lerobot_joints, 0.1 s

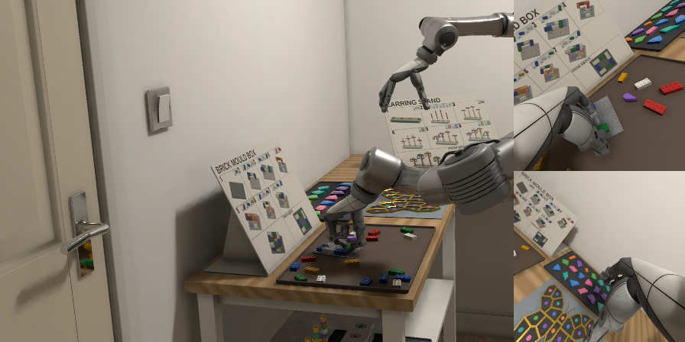R joints 35 103 -27 112 -93 58 -149, 526 -422 296, 0 0 -100, 100 0 0, 104, tips 9 -10 133, 25 112 135, 7 113 135, -11 113 131. L joints 54 42 -72 104 35 -60 65, 652 72 19, -7 -6 -100, -95 32 5, 1, tips 18 -38 123, 19 -63 124, 7 -47 75, -11 -44 67. Torso joints 721. Camera 469 1637 528, 24 -95 -19, -97 -23 -6
{"right_j1.pos": 35.0, "right_j2.pos": 103.0, "right_j3.pos": -27.4, "right_j4.pos": 112.2, "right_j5.pos": -92.5, "right_j6.pos": 58.2, "right_j7.pos": -149.4, "right_grip.pos": 100, "right_thumb_x.pos": 8.8, "right_thumb_y.pos": -10.0, "right_thumb_z.pos": 133.1, "right_index_x.pos": 24.9, "right_index_y.pos": 112.3, "right_index_z.pos": 134.9, "right_middle_x.pos": 6.5, "right_middle_y.pos": 112.7, "right_middle_z.pos": 135.3, "right_ring_x.pos": -11.4, "right_ring_y.pos": 113.1, "right_ring_z.pos": 131.3, "left_j1.pos": 53.6, "left_j2.pos": 41.7, "left_j3.pos": -72.5, "left_j4.pos": 104.0, "left_j5.pos": 34.7, "left_j6.pos": -59.7, "left_j7.pos": 64.9, "left_grip.pos": 1, "left_thumb_x.pos": 17.5, "left_thumb_y.pos": -37.7, "left_thumb_z.pos": 122.5, "left_index_x.pos": 19.0, "left_index_y.pos": -63.4, "left_index_z.pos": 123.8, "left_middle_x.pos": 6.7, "left_middle_y.pos": -47.1, "left_middle_z.pos": 75.1, "left_ring_x.pos": -11.1, "left_ring_y.pos": -44.0, "left_ring_z.pos": 67.0, "t1.pos": 721.5}

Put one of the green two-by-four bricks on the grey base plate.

{"right_j1.pos": 35.1, "right_j2.pos": 103.0, "right_j3.pos": -27.4, "right_j4.pos": 112.2, "right_j5.pos": -92.5, "right_j6.pos": 58.2, "right_j7.pos": -149.4, "right_grip.pos": 100, "right_thumb_x.pos": 8.8, "right_thumb_y.pos": -9.9, "right_thumb_z.pos": 133.1, "right_index_x.pos": 24.9, "right_index_y.pos": 112.2, "right_index_z.pos": 134.9, "right_middle_x.pos": 6.5, "right_middle_y.pos": 112.7, "right_middle_z.pos": 135.4, "right_ring_x.pos": -11.4, "right_ring_y.pos": 113.0, "right_ring_z.pos": 131.4, "left_j1.pos": 52.2, "left_j2.pos": 42.1, "left_j3.pos": -72.3, "left_j4.pos": 104.8, "left_j5.pos": 31.7, "left_j6.pos": -59.0, "left_j7.pos": 65.8, "left_grip.pos": 0, "left_thumb_x.pos": 17.5, "left_thumb_y.pos": -41.7, "left_thumb_z.pos": 121.6, "left_index_x.pos": 19.0, "left_index_y.pos": -60.3, "left_index_z.pos": 122.8, "left_middle_x.pos": 6.7, "left_middle_y.pos": -47.2, "left_middle_z.pos": 76.1, "left_ring_x.pos": -11.1, "left_ring_y.pos": -43.7, "left_ring_z.pos": 67.3, "t1.pos": 721.4}
